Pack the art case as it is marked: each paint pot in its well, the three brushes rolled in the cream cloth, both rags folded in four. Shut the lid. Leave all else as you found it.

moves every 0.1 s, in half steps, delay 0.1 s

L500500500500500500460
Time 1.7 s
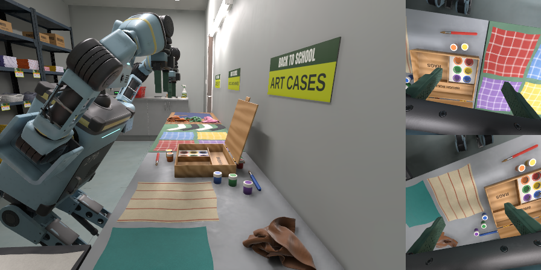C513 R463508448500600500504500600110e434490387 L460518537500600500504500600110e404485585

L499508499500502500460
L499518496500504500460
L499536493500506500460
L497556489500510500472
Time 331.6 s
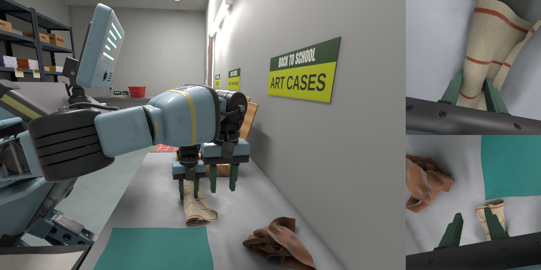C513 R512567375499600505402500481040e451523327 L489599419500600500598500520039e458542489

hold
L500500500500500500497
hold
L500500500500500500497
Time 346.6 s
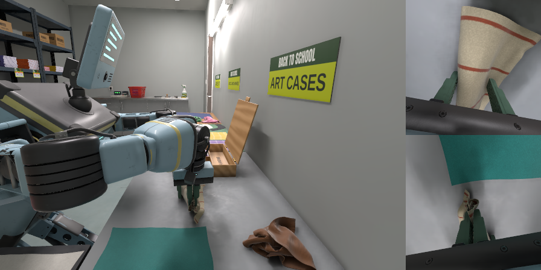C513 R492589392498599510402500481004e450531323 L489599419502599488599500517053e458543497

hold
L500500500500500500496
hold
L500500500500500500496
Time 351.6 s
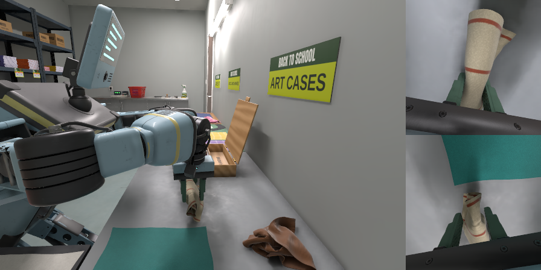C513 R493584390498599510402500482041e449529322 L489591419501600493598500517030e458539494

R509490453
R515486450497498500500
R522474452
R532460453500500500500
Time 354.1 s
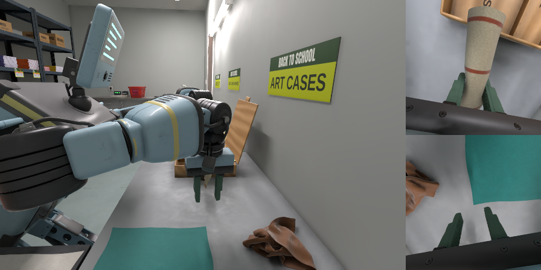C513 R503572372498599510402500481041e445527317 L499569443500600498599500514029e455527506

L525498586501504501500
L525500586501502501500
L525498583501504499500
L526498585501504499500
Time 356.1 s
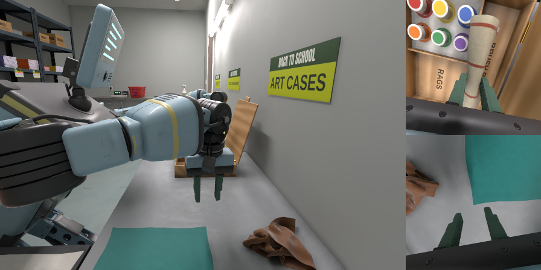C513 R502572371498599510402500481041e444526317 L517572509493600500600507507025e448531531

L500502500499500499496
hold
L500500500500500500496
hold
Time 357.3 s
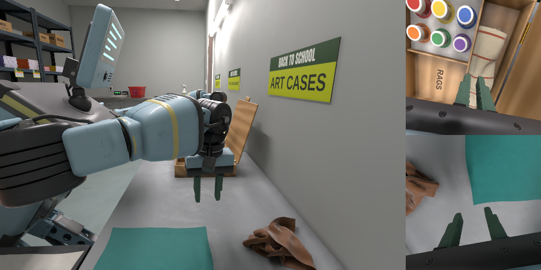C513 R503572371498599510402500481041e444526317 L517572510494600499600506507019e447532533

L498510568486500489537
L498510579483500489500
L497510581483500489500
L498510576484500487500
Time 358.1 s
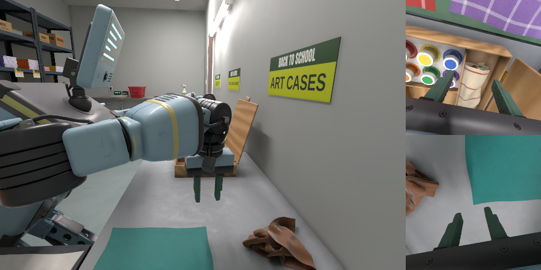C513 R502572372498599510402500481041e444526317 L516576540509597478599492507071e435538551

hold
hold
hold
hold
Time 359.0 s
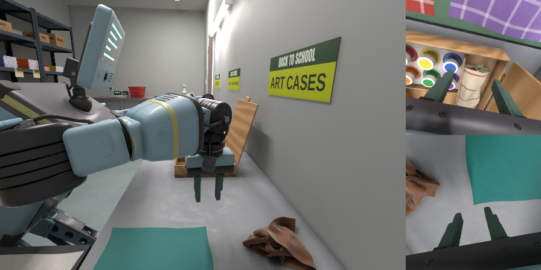C513 R503572372498599510402500481041e445526318 L515576541510597477599491506071e434538554

L480498495 B507506497
L477500497500498500500 B507507496
L476502496 B508507495
L473502493500498500500 B510508495
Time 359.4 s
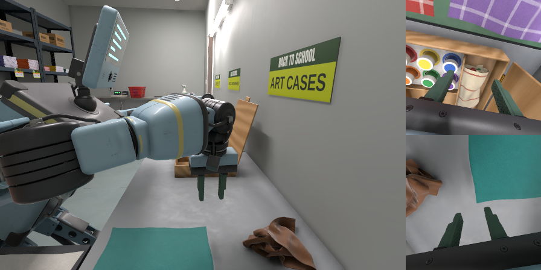C513 R505572373498599510402500482041e446526319 L515576542510597477599491507071e434539559

L472502492 B511509495
L470502493499498501500 B511509494
L469500495499496501500 B511510493
L466498492 B512510493
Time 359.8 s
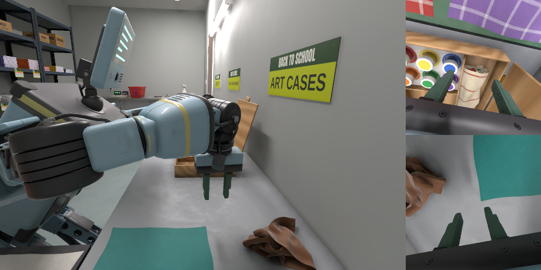C513 R509572375498599510401500484041e449526322 L515576542510597477599491507071e436540567

L467500493500498500500 B512510494
L467502493 B512510494
L466500492500498500500e475496517 B512511493
L466500492500496500500 B512511493
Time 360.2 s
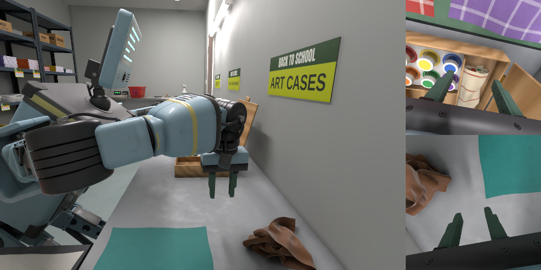C513 R513572376498599510401500486041e452526325 L515576541510597477599491507071e437541574

L467500493 B512510494
L469502495499498501500 B512509494
L470498493 B511509494
L472500492500498500500 B510509494
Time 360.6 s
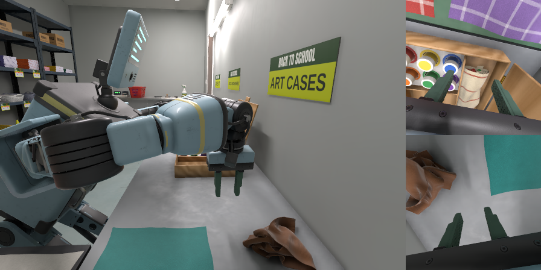C513 R517572378499599510401500488041e455526328 L515576542510597476599491507071e440541581

L473500493 B510508495
L477500495500498500500 B509507496
L480500495 B508507496
L482500496 B506506496
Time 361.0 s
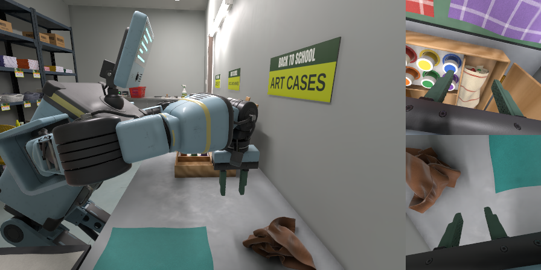C513 R520572379499599510401500490041e457526330 L515576541511597476599491507071e442542586

L484500499 B505505497
L487500496500498500500 B504504498
L491500497 B503503498
L496500499 B502501499
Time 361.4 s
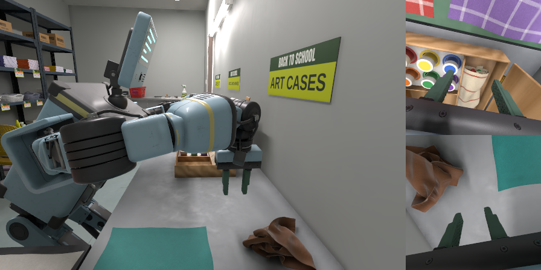C513 R522572380499599510400500491041e458526332 L515576542511597476599491507071e443542589

hold
hold
hold
L499500501
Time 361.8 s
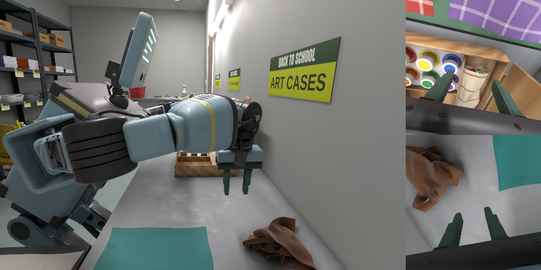C513 R522572380499599510400500491041e459526332 L515576541511597476599491507071e444542589

hold
hold
R500500503500500500515
R500500514
R499502530
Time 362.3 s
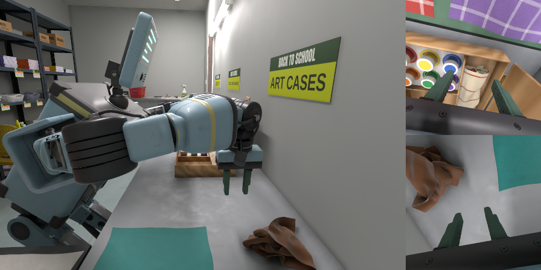C513 R522572380499599510400500491043e459526332 L515576541511597476599491507071e443542590

R498502554500500497500
R497502575
R497504586500502497500e529486539
R497504592
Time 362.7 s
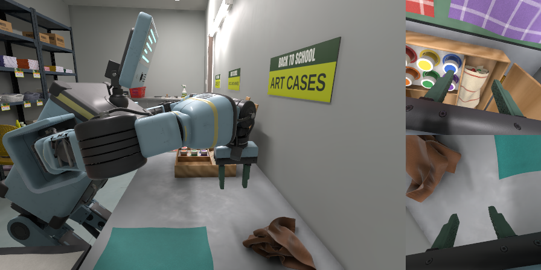C513 R521572391500600510400501491056e463525336 L515576541511597476599491507071e444542590

R497502592503500497500
R497504592503500497500
R498504593500500497500e530486558
R497502592500500497500
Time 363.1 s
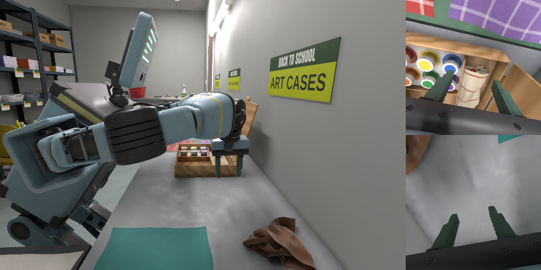C513 R521573412502599511400503492056e470523347 L515576541511597477599491507071e444542590

R497502592501502496500
R497504592
R497504592501500499500e523492570
R498504591501500496500
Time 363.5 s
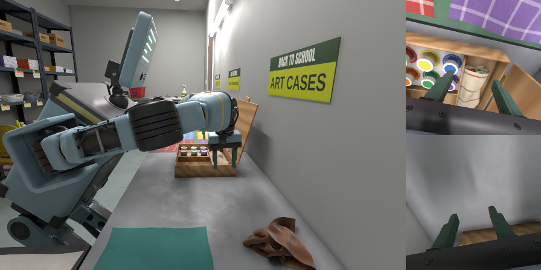C513 R520574432505599510400505492056e476522361 L515576541511597477599491507071e443542590

R497502592
R497502592500500497500
R497504592500500497500e511500580
R498504591501502496500e507498582
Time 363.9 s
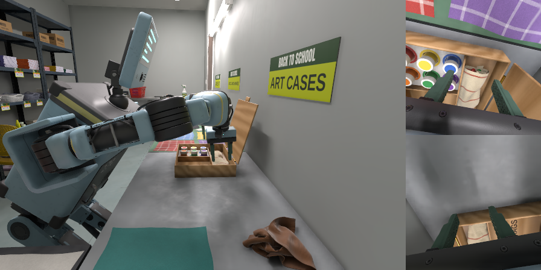C513 R519575452507599510401507493056e480521378 L515576541511597477599491507071e444542590

R498502588e501498579
R498502579
R498502559500500497500
R499502538
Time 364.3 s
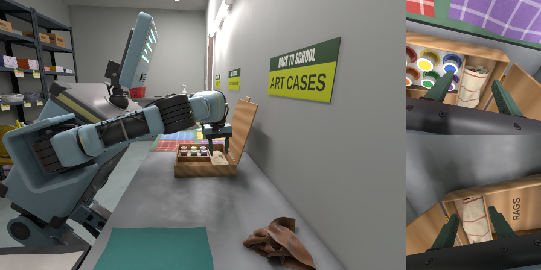C513 R518575471508599511401509493056e481521396 L515576542511597476599491507071e444542590

R499500518
hold
R500500500
hold
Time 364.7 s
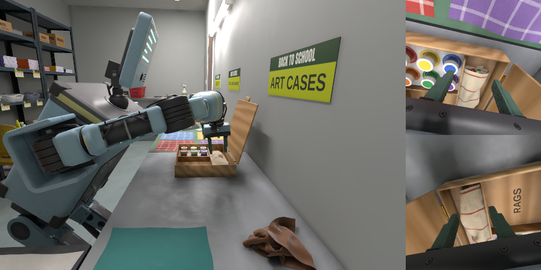C513 R518576477510599511401510493056e480522401 L515576541511597476599491507071e444542590

R500500500501500499487 L500500500500500500477
R503504500500500500500 L503504497501500501500
R503510500 L504510493504500501500
R506518500500500503500 L507516490507500501500
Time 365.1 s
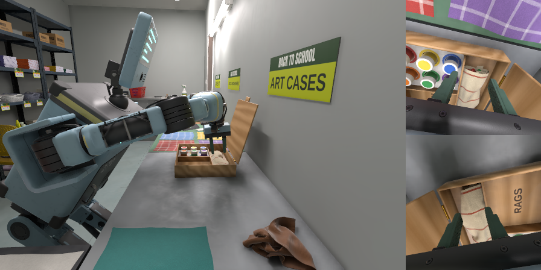C513 R518577477510599511401510493043e480522401 L516577541510597478599491507048e445542589

R508522500500500503500 L511520486509500503500
R511526500 L513524484510498501500
R511528500499500501500 L514528483511498503500
R510526501499500504500 L513526481511500503500
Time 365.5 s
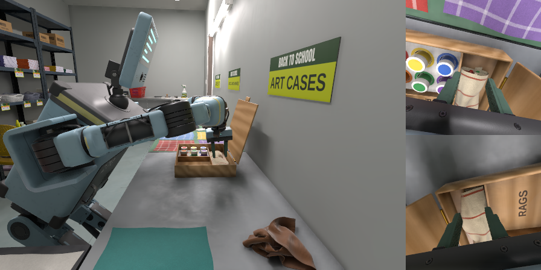C513 R520581477508599511401509493043e481525402 L518582538509598484599492507048e448542587

R510526501 L513524481511500503500
R510526498499500501500e500508508 L513524484510498501500
R508524500499500501500 L511524486509500503500
R507516501 L508518489507500501500
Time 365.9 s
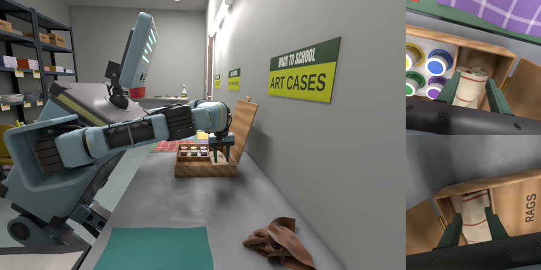C513 R522587477506599509400507493043e482529404 L521587534507599492600494507048e454543583

R504512501 L504510493504500501500
R503506500 L503504497
hold
L500500500
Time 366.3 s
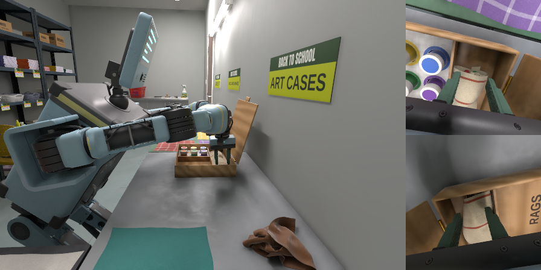C513 R523589477506599510400506493043e482530405 L522589533506600495600495506048e457544581

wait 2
R500502500 L500502500
R500504500 L500504500
R499508499 L500508500
R499510499 L500510500
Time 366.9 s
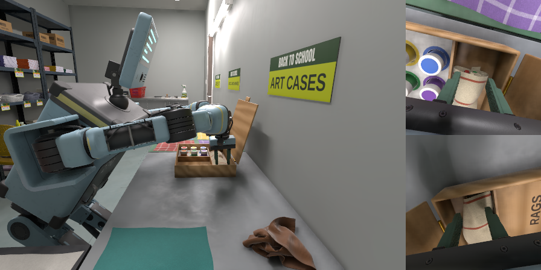C513 R523590477506599510400506493043e482531405 L522590533506600495600495506048e457544581

R500510500 L500510500
R500510500 L500510500
R500510500 L500512500
R500510500 L500512500
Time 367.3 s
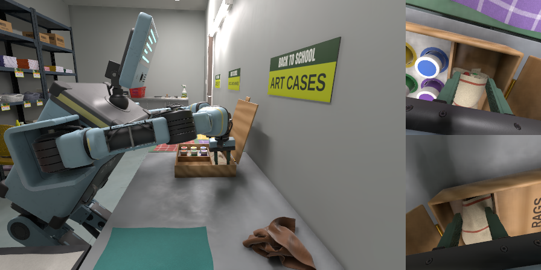C513 R523592477506599509400506493043e482532405 L522592533506600495600495506048e457545581

R500510500 L500510500
R500510500 L500510500
R500510500 L500510500
R500512500 L500510500
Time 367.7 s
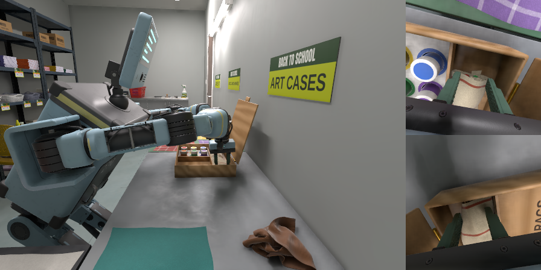C513 R523594477506599510400506493043e482533405 L522595533506600495600495506048e457546581

R499512499 L500510500
R499510499 L500510500
R500508500 L500510500500500500497
R500500500 L500500500500500500490
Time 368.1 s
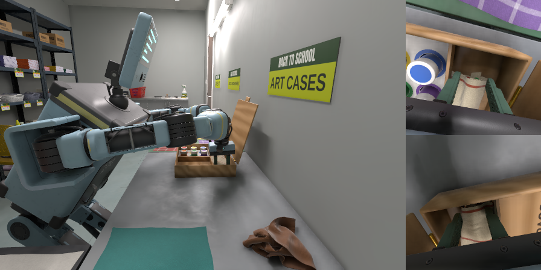C513 R523597477506599510400506493043e483534404 L522596533506600495600495506046e457547581

hold
L503500500501500499510
hold
L500500500500500500500
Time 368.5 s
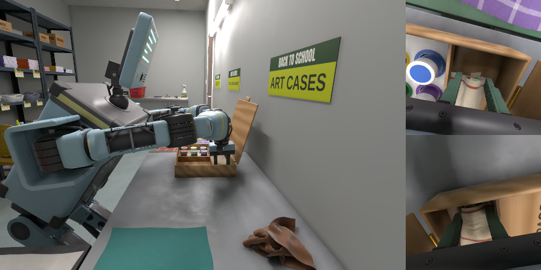C513 R523596477506599510400506493043e483534404 L522596533506600495600495506047e457547581

hold
hold
hold
hold
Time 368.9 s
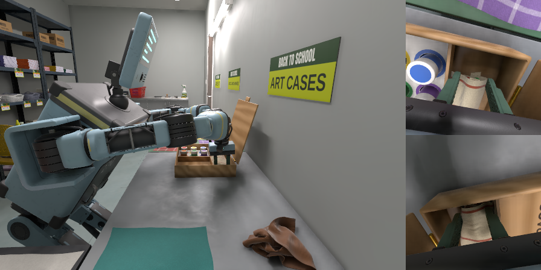C513 R523596477506599510400506493043e483534404 L522596533506600495600495506047e457547581

R501502501 L500502500
hold
R500504500 L500504500
R500504500500500503497 L500502500500500500492
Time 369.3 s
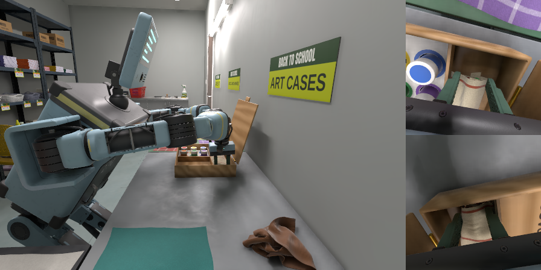C513 R523597477506599510400506493043e483534404 L522596533506600495600495506047e457547581

R500504500
R500504500500500500500 L501504499
R500504500
R500506500
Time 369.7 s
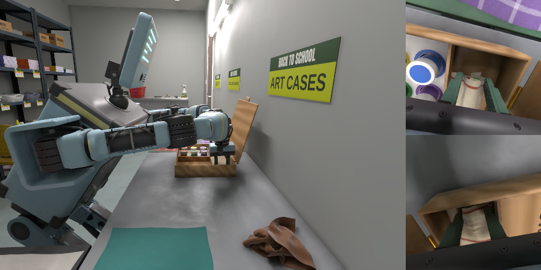C513 R523597477505599510400505494040e483535405 L522596533506600495600495506039e457547581

hold
R501504501
hold
R500504500
hold
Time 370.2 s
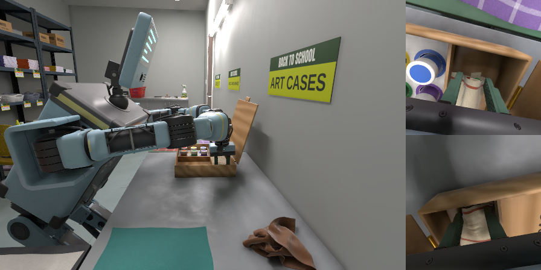C513 R523597477505599510400505494039e483535405 L522596533505600495600495506039e457547581

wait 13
L500504500
hold
hold
hold
hold
hold
hold
hold
hold
hold
hold
L500502500
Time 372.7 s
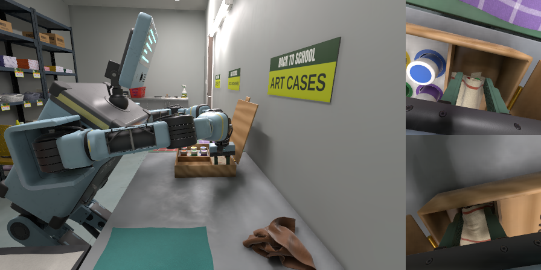C513 R523597477505599510400505494040e483535405 L522596533506600495600495506039e457547581

hold
R500506500500500500492 L501504499500500500492
R500504500
hold
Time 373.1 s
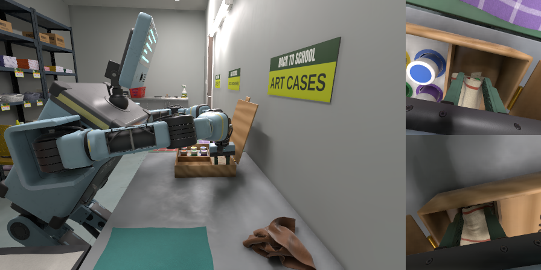C513 R523597477505599510400505494032e483535405 L522596533505600495600495506032e457547581

L501502501
hold
L500502500
hold
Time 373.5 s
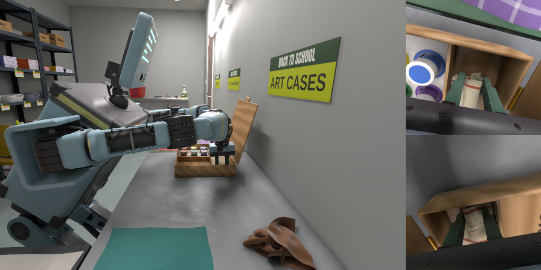C513 R523597477504599510400505494032e483535405 L522597533505600495600495506032e457547581

L501504501
L501504501
L500504500
L501504499
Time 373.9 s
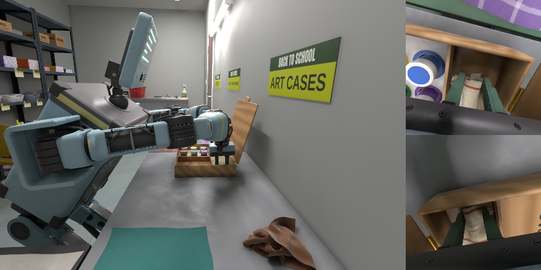C513 R523597477505599510400505494032e483535405 L522597533505600495600495506032e457547581

R503506500
hold
R500504500 L500504500
hold
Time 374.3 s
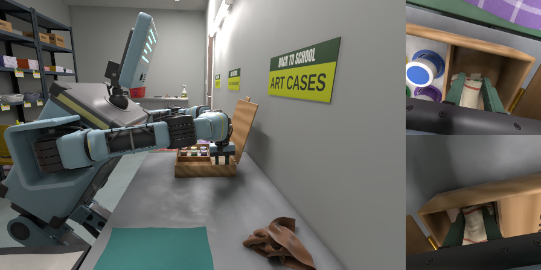C513 R523597477504599510400505494032e483535405 L522597533506600495600495506032e457547581

hold
hold
hold
hold
L500504500
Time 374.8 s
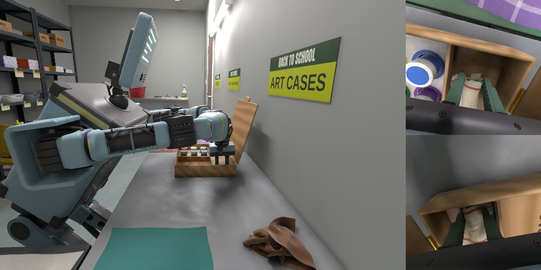C513 R523597477505599510400505494032e483535405 L522598533506600495600495506032e457547581

hold
hold
R501504501500500500492 L501504501500500500492
hold
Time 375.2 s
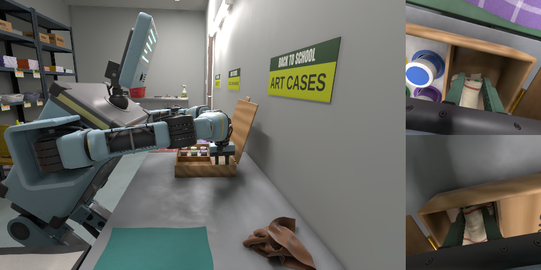C513 R523597477505599510400505494032e483535405 L522598533506600495600495506031e457547581

L500504500
R501504499
R501504499500500500492 L500504500500500500490
L500504500500500500490
